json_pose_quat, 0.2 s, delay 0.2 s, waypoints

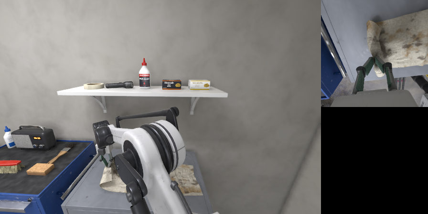R 651 558 129, 0 -1 -100, 2 -100 1, 4. Base. Head 3 18. Camera 73 205 691, 95 5 -31, 5 -100 0
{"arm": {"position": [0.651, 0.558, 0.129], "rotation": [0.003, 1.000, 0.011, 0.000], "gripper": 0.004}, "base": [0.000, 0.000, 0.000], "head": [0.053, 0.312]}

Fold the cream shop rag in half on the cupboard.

{"arm": {"position": [0.650, 0.614, 0.073], "rotation": [-0.001, 1.000, 0.016, -0.002], "gripper": 0.000}, "base": [-0.001, 0.000, 0.000]}
